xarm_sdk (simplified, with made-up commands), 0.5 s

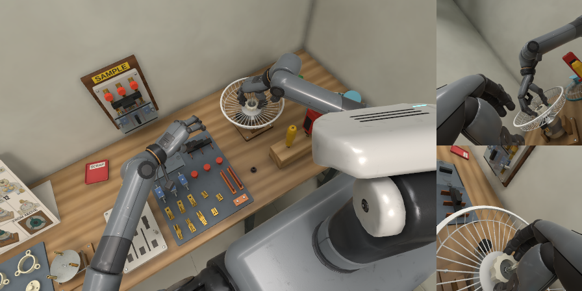R 575 -222 131, 0 0 -100, 82 57 0, 42, tips 16 16 124, 26 74 124, 6 74 124, -14 43 56. L 509 27 220, 24 -64 -73, -25 69 -68, 40, tips 17 -18 124, 26 -75 125, 6 -75 124, -13 -40 67. Base. Camera 58 140 928, 47 -18 -87, -50 -86 -9
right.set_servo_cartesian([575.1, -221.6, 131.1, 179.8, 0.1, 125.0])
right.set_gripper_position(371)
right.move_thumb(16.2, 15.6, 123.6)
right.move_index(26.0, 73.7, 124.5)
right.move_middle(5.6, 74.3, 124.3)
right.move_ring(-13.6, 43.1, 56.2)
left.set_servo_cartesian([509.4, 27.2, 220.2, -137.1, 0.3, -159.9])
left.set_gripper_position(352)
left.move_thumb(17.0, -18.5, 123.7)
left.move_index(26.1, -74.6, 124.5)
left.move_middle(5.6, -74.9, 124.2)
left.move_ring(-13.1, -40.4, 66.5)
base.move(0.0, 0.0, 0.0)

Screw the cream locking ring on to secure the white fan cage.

right.set_servo_cartesian([574.7, -241.6, 129.9, 179.8, 0.0, 124.8])
right.set_gripper_position(355)
right.move_thumb(16.3, 14.9, 123.5)
right.move_index(26.0, 74.2, 123.5)
right.move_middle(5.6, 74.6, 123.5)
right.move_ring(-13.5, 43.2, 56.2)
left.set_servo_cartesian([509.6, 27.5, 220.1, -137.1, 0.3, -159.9])
left.set_gripper_position(353)
left.move_thumb(17.1, -18.4, 123.7)
left.move_index(25.8, -74.6, 124.5)
left.move_middle(5.6, -75.0, 124.1)
left.move_ring(-13.4, -40.8, 66.3)
base.move(0.0, 0.0, 0.1)
